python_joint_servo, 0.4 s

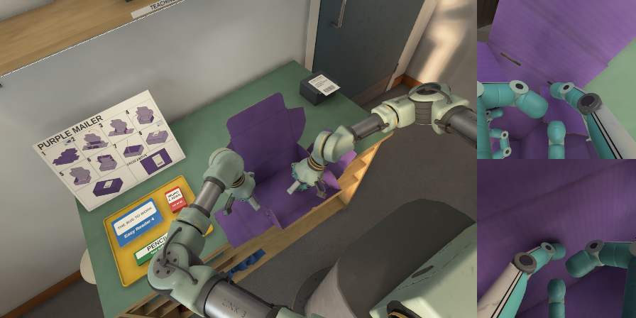R joints 71 28 -97 104 82 -69 58, 475 -23 834, 15 32 -93, 72 61 33, 11, tips 0 3 145, 16 10 109, -16 9 108. L joints 73 34 -84 91 110 -96 -31, 521 149 881, -2 -15 -99, 43 89 -14, 10, tips 0 0 147, 17 -9 108, -17 -10 108. Torso joints 408. Base. Camera 158 291 1670, 54 -21 -82, -53 -84 -13
right.servo_j([1.241, 0.482, -1.696, 1.812, 1.438, -1.205, 1.019])
right.gripper.move(0.011)
right.move_thumb(0.000, 0.003, 0.145)
right.move_index(0.016, 0.010, 0.109)
right.move_middle(-0.016, 0.009, 0.108)
left.servo_j([1.271, 0.600, -1.468, 1.586, 1.927, -1.669, -0.544])
left.gripper.move(0.010)
left.move_thumb(0.000, 0.000, 0.147)
left.move_index(0.017, -0.009, 0.108)
left.move_middle(-0.017, -0.010, 0.108)
torso.move(0.408)
base.move(0.000, 0.000, 0.000)

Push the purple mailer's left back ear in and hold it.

right.servo_j([1.232, 0.476, -1.700, 1.792, 1.443, -1.199, 1.003])
right.gripper.move(0.019)
right.move_thumb(0.000, -0.015, 0.154)
left.servo_j([1.239, 0.613, -1.483, 1.632, 1.892, -1.650, -0.515])
left.gripper.move(0.009)
left.move_index(0.017, -0.009, 0.109)
left.move_middle(-0.017, -0.009, 0.109)
